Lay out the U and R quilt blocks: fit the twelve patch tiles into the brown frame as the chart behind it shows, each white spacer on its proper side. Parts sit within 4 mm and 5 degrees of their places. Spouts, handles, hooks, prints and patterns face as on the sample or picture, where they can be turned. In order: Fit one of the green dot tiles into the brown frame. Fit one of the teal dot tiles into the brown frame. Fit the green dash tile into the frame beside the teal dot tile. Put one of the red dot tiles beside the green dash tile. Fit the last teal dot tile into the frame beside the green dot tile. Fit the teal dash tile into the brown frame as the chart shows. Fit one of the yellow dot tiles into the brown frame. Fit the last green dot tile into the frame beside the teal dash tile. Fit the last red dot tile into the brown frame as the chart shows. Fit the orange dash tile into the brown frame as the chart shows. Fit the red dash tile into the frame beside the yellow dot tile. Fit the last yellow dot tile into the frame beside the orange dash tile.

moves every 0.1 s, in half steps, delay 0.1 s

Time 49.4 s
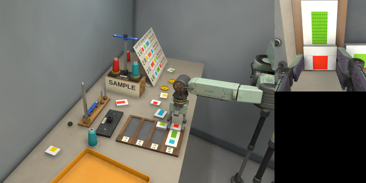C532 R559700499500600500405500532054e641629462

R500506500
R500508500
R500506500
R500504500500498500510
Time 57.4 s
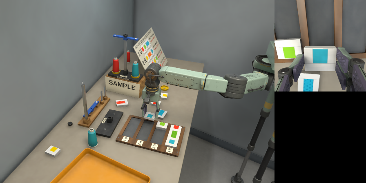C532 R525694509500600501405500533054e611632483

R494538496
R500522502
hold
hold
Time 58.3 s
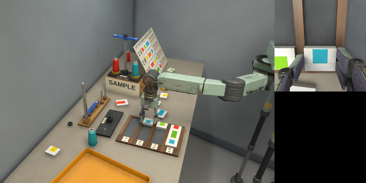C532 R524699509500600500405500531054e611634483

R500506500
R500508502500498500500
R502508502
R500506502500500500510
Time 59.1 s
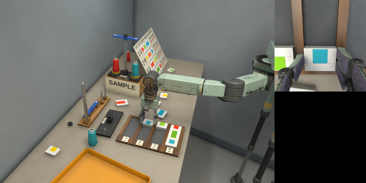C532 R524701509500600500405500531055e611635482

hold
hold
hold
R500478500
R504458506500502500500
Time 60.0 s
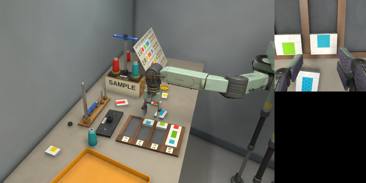C532 R532690519500600499407500538061e614627481

R555510565502514500500
R543526550502512498500
R524536528
R508534510
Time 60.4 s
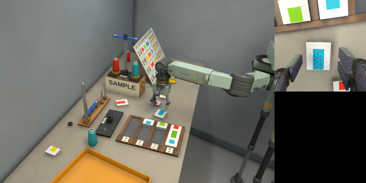C532 R542693530500600500411500545069e616627479

R500522502
hold
hold
hold
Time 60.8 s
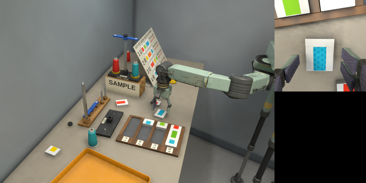C532 R542697530500600500411500545073e616628479

R500512500
R502524500500502500492
R502528502
R500520500500500500460
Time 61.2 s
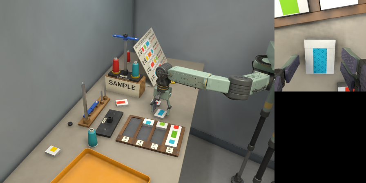C532 R542701530500600500411500546068e615630479

R500510500500500500460
R500504500500500500460
R500500500500500500490
R500500500500500500490e502506496
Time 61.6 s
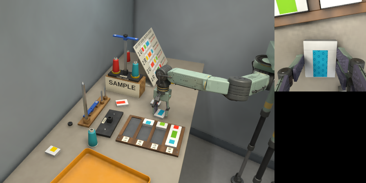C532 R542703530500600500411500546055e615631479

R500502500500500502490
R500498500
R500482500500502500500
R498462498500508500500
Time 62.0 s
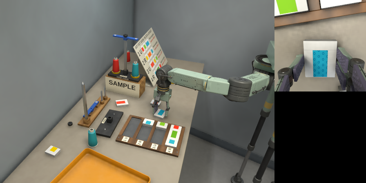C532 R542701530500600500411500546054e616631478

R492460494500532500500
R482468492500558500500
R474478490500570500500
R472484486500572500500
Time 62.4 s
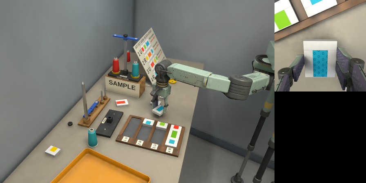C532 R538694529500600500434500575054e615630480

R470484484500574500500
R468486484498574500500
R468490484498572502500
R468490484500574502500
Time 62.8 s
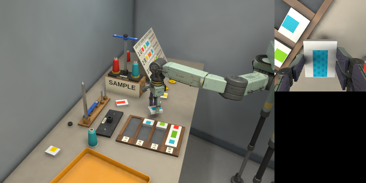C532 R531691525500600500491500600054e611632483

R470492484500574500500
R470494482500572500500
R468496482500574500500
R466496482500574502500
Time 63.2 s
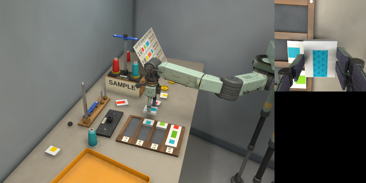C532 R525689522501600500539499592054e607634486

R466498484500574502500
R468500482500574500500
R468500482498574500500
R468500482498574502500
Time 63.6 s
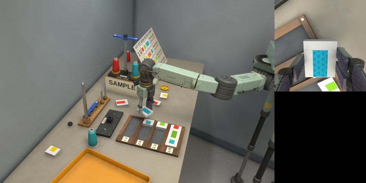C532 R517689518501600500582499558054e603636491

R468502484500574502500
R466504482500576500500
R466506482500576500500
R470510484500572502500
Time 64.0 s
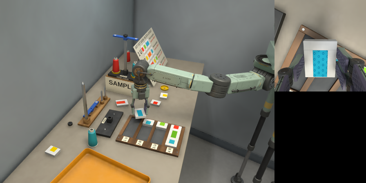C532 R510690514501600500600499504054e598638498

R478520486500560502500
R484532490498548500500
R490538496498528500500
R498536500
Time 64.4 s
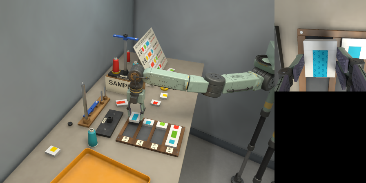C532 R506696512501600500595499469054e596642502

R500522500
R500506500
hold
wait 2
R498500500500502500500
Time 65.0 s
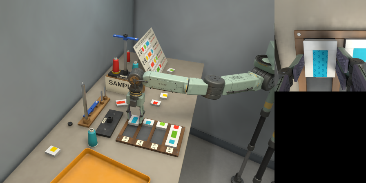C532 R506699512500600500595500469054e596643501

hold
R498504502
R500508502
R500508502
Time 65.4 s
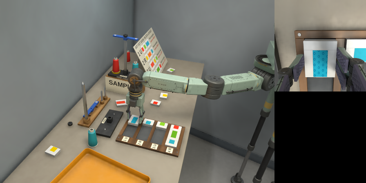C532 R506700512500600500595500468054e596644502

R500506500
R500504502502500500510
R502504502502500500506
hold
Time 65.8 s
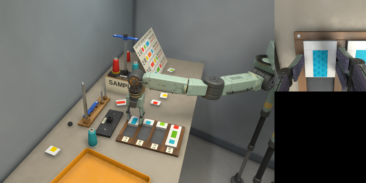C532 R506701512500600500595500468061e596644501

R500500500
hold
hold
R500478500498498500500
R504456506498492500500
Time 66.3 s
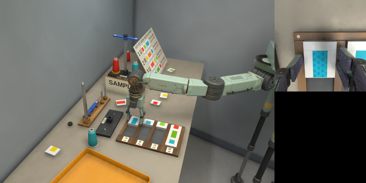C532 R506700512500600500595500469061e596643501

R522448534500472500500
R543456564500450500512
R555468581500438500500
R559478587500436500500
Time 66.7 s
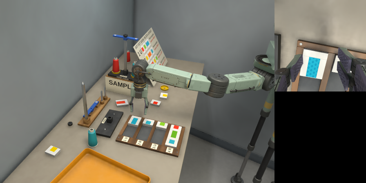C532 R516689527499600499600501507069e600637496

R561486589502434500500
R561488587502436498500
R561494587502436498500
R561498591502436498500
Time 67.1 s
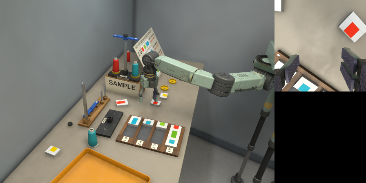C532 R529687546499600500585501553073e602633493

R559502589500436498500
R561504591500436498500
R561508589502436500500
R559512587502436500500e488494522
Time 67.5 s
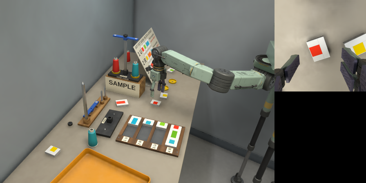C532 R540688563500600499556501583072e601630496

R553522579502440500500
R543530564502450498500
R524536536502470498500
R508536510
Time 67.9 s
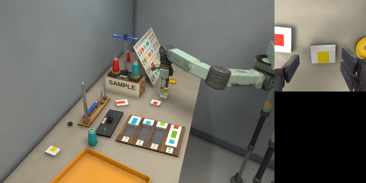C532 R550694577500600500523500597073e599630501

R500524502500498500500
hold
R500500500
R500500498
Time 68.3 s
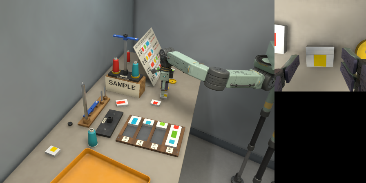C532 R550697577500600500522500597073e598631501

hold
hold
R500512500
R500524500500502500492
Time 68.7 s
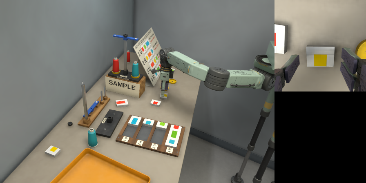C532 R550698577500600500523500597072e598632501

R500528502
R500522502500500500460
R500512500500500500460
R500502498500500500460
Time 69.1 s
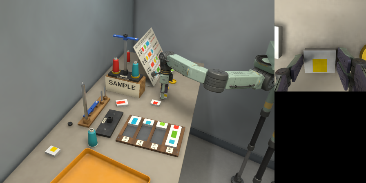C532 R550703577500600500523500597055e598634501

R500500498500500500490
R500500500500500500490
R500500500500500500490
R500496500
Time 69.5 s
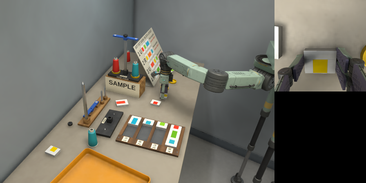C532 R550703577500600500523500597054e598634501

R500478500500498500500
R500458492500494500500
R494452462500478500500
R487454428500460500500
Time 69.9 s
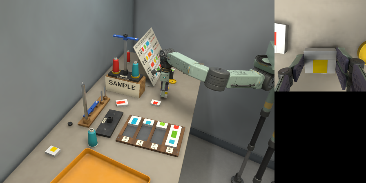C532 R549695574500600500516500599054e600630499

R487466406502452500500
R487476396500450500500
R485482396500450498500
R483486396500448498500
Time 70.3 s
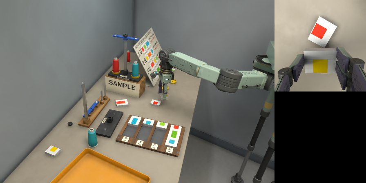C532 R546689552500600501478499598054e609626487

R485490396498450500500
R485490394498450500500
R485494396500450500500
R485500396500450500500e532504470
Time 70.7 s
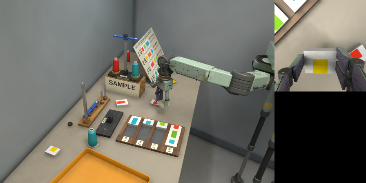C532 R543687529500600501443500582054e618624479

R485504394498450500500e530508472
R485506394498450500500e526504478
R487508396498450500500
R487512398498450500500
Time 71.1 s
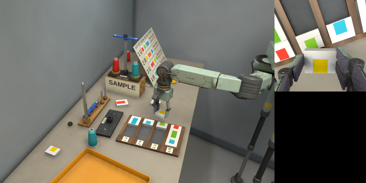C532 R539688505500600500416500554054e624625473

R489528416500458500500
R489542438500468502500
R494544468498482502500
R500538492
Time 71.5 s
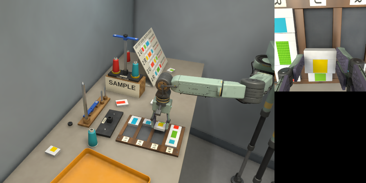C532 R537696491500600500405500531054e625629471

R500522500
R500506500
hold
hold
R502500504
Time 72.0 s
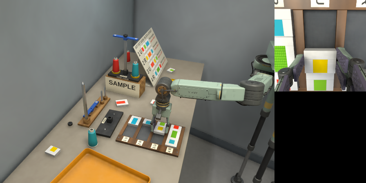C532 R538699491500600500405500531054e625630471

R502502508
R502504506
R500504502
R500506500
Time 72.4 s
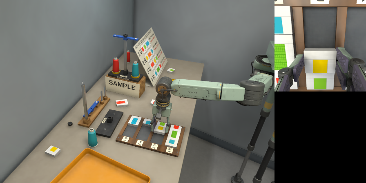C532 R538700492500600500405500531054e625631471

R500508502
R502508502
R502506502500500500510
R500502502500500498506
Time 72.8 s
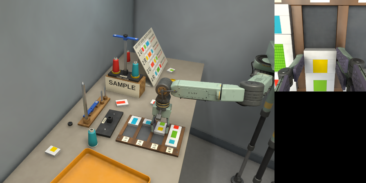C532 R538701493500600500405500531054e625631470

hold
R500500500
hold
hold
hold
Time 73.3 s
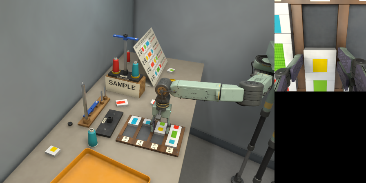C532 R538701493500600500405501531061e625631471

R500478500
R502456508502504500500
R508450540500516502500
R515458576500526500512
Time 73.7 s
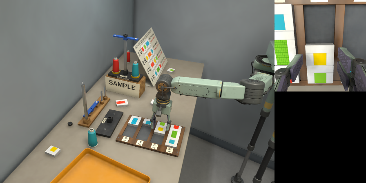C532 R539694496500600500407500536060e626627471

R519470596500532500500
R521478604500534500500
R521484604500534500500
R521484608500534498500
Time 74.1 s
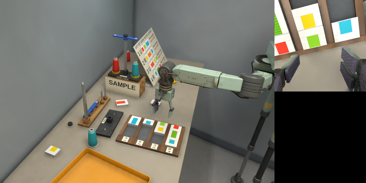C532 R543688518499600500419500558072e623623475

R521488608500534498500
R521490606502532500500
R523492608502534500500
R521492606502534500500e460506536
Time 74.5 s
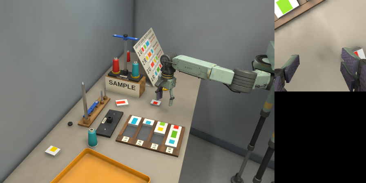C532 R548686542500600500436500577072e616621482

R521494606500532500500
R523496606500532498500
R521494606502532500500
R519496606502534500500
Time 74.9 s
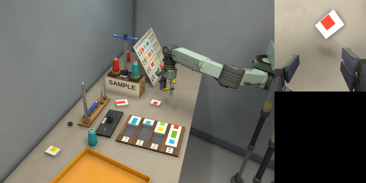C532 R553685565500600500457500590072e607621493

R521498608500534500500
R521500604500532500500
R521500606502534500500
R521502604502532500500
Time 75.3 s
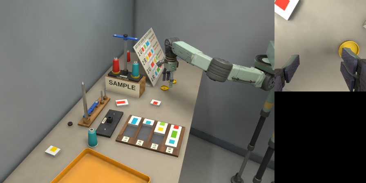C532 R557684589500600500482500598072e598622508

R523504606500532500500
R521504606500534500500
R521504604502534500500
R523504606502534500500
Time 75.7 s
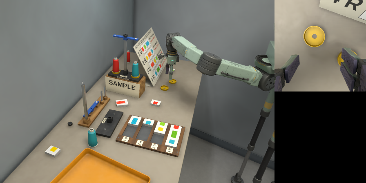C532 R562685612501600500507500600073e591624527

R523504608502532502500
R521506608502532502500
R521508606500534500500
R521510604500534500500
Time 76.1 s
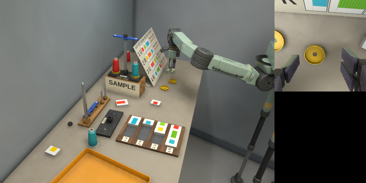C532 R567687635501600499532500595072e589627548

R521512604502532502500
R521514602502532502500
R519522594502530500500
R515532576502526500500
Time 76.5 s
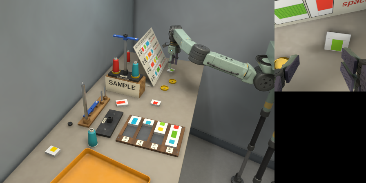C532 R572690657501600499554500584073e592631570

R508538544502516502500
R502536514
R498524498
hold
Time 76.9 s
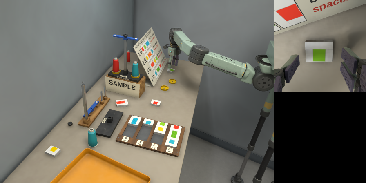C532 R573697663500600500560500580073e593635575

hold
hold
R500512500
R500524500500502500492
R500528500
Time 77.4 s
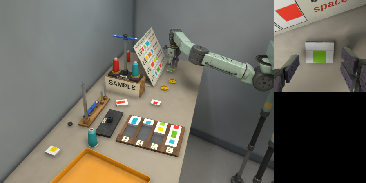C532 R573699663500600500560500580072e593637575

R500522500
hold
R500502500
R500500500500500500460
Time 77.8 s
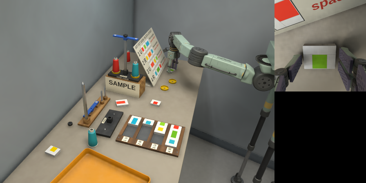C532 R573703663500600500561500580065e592638575

R500500500500500500460
R500500500500500500460
R500500500500500500460
R500500500500500500490
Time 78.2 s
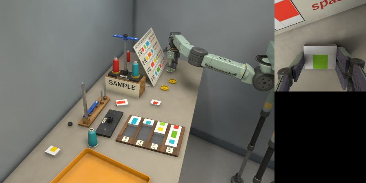C532 R573703663500600500561500580055e593638575

R500500500500500500490
R500496500500500500490
R500478500
R500458494500502500500
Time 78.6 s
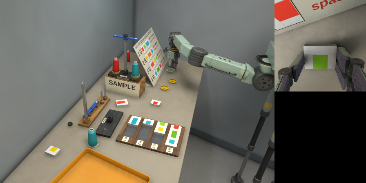C532 R573702663500600500561500580054e593637575

R498452460500510500500
R495456424500518500500
R493466404500522498500
R495476398498522498500
